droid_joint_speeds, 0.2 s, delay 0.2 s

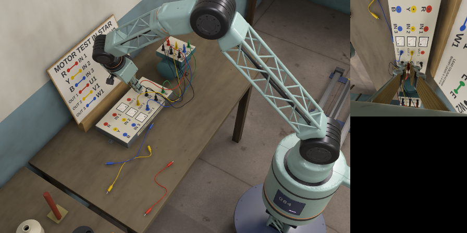R joints 75 40 88 -23 64 124, 127 -795 977, -38 6 -92, -12 -99 -2, 10. Torso joints 41. Base. Camera 1029 17 2281, -51 -35 -78, -55 83 -1

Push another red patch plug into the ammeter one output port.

[-0.08, 0.47, -0.61, -0.21, 0.55, 0.24, 1.00, 0.000, 0.000, 0.000, 0.00]
